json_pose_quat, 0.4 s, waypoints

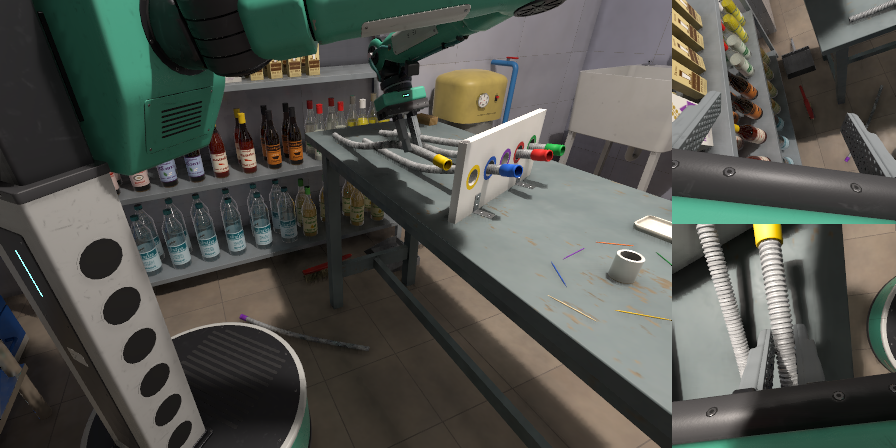R 419 -424 901, -23 -39 -89, -79 61 -6, 18. L 560 344 1221, 58 -45 -68, -81 -43 -40, 110. Camera -357 -623 1148, 77 40 -50, 44 -90 -3
{"right": {"position": [0.419, -0.424, 0.901], "rotation": [0.195, 0.424, -0.875, 0.129], "gripper": 0.018}, "left": {"position": [0.560, 0.344, 1.221], "rotation": [0.017, 0.745, -0.532, 0.402], "gripper": 0.110}}

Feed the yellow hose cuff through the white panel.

{"right": {"position": [0.405, -0.442, 0.907], "rotation": [0.200, 0.427, -0.873, 0.127], "gripper": 0.000}, "left": {"rotation": [0.016, 0.745, -0.532, 0.402]}}
